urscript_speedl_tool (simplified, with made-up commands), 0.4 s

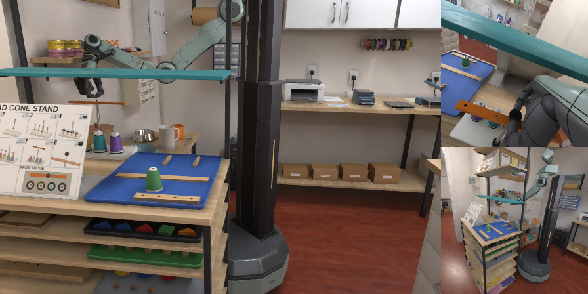R -528 237 1407, 25 97 -7, -26 0 -96, 10, tips 23 35 129, 24 75 130, 8 54 76, -13 51 68. Base. Camera 1327, 0 31 95, 100 0 0

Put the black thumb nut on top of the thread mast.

speedl(in_tool([-0.004, -0.003, 0.017, -0.06, -0.01, 0.00]), a=5)
rq_move(255)
set_thumb([0.000, 0.000, 0.000])
set_index([0.000, 0.000, 0.000])
set_middle([0.000, 0.000, 0.000])
set_ring([0.000, 0.000, 0.000])
set_base([0.000, 0.000, 0.000])
